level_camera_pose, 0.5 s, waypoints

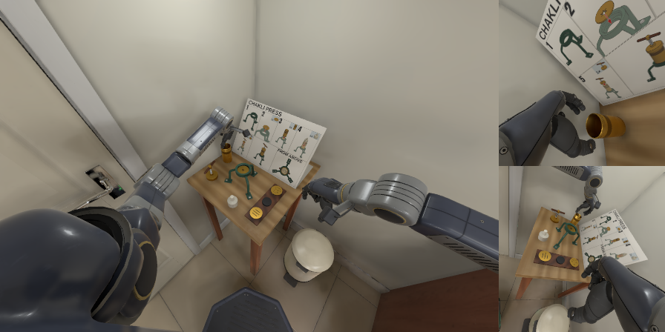R 190 449 253, 0 100 1, -38 -1 93, 42, tips 14 7 125, 15 86 126, 6 43 74, -10 41 66, -22 39 59. L -120 521 658, -30 95 8, -25 0 -97, 59, tips 15 -10 124, 24 -84 125, 7 -84 125, -10 -40 66, -21 -39 60. Base. Camera 651, 0 73 68, 100 0 0
R548612313500600501462499593042t500500500i500500500m500500500r500500500l500500500 L470630414470595508475500403059t500500500i500500500m500500500r500500500l500500500 B500500500

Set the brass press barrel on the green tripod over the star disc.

R547612313500600501462499593042l500500499 L470642414469595508475500403048t500495500i500505500m500505500l500500501
